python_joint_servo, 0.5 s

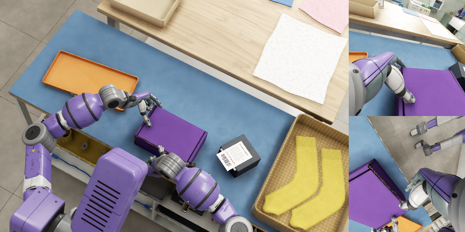R joints 124 38 -77 119 -95 72 60, 516 4 888, 71 52 -48, -58 5 -81, 24, tips 17 17 125, 15 68 126, 7 43 74, -10 40 66. L joints 107 41 -58 85 -101 60 -116, 666 92 870, -8 -73 -68, -96 -11 24, 60, tips 8 5 123, 15 -97 125, 6 -44 74, -10 -40 66. Torso joints 253. Base. Camera -120 -275 2560, 43 16 -89, 47 -88 7
right.servo_j([2.172, 0.670, -1.351, 2.074, -1.650, 1.261, 1.047])
right.gripper.move(0.024)
right.move_thumb(0.017, 0.017, 0.125)
right.move_index(0.015, 0.068, 0.126)
right.move_middle(0.007, 0.043, 0.074)
right.move_ring(-0.010, 0.040, 0.066)
left.servo_j([1.860, 0.714, -1.019, 1.476, -1.757, 1.042, -2.028])
left.gripper.move(0.060)
left.move_thumb(0.008, 0.005, 0.123)
left.move_index(0.015, -0.097, 0.125)
left.move_middle(0.006, -0.044, 0.074)
left.move_ring(-0.010, -0.040, 0.066)
torso.move(0.253)
base.move(0.000, 0.000, 0.000)

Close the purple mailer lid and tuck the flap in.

right.servo_j([2.204, 0.923, -1.395, 2.279, -1.847, 1.360, 1.323])
right.gripper.move(0.015)
right.move_thumb(0.016, 0.026, 0.125)
right.move_ring(-0.010, 0.041, 0.065)
left.servo_j([1.940, 0.659, -1.022, 1.368, -1.692, 1.149, -2.112])
left.gripper.move(0.057)
left.move_thumb(0.012, 0.002, 0.124)
left.move_index(0.015, -0.097, 0.126)
left.move_ring(-0.010, -0.040, 0.065)
torso.move(0.251)
